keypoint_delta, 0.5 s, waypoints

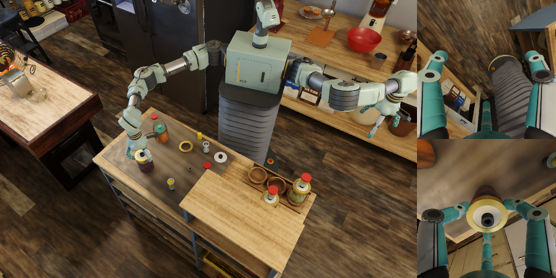R -332 1092 761, 1 100 0, -21 0 -98, 67, tips 0 -41 146, 39 18 146, -34 22 146. L 731 940 818, 0 100 0, -58 0 -82, 142, tips 0 82 147, 71 -41 147, -71 -41 147. Base. Camera 1221, -1 79 62, 100 1 0

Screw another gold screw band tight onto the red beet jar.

R500500501499499505497499495t500498500i503501501m498502500 L500500500 B500501500
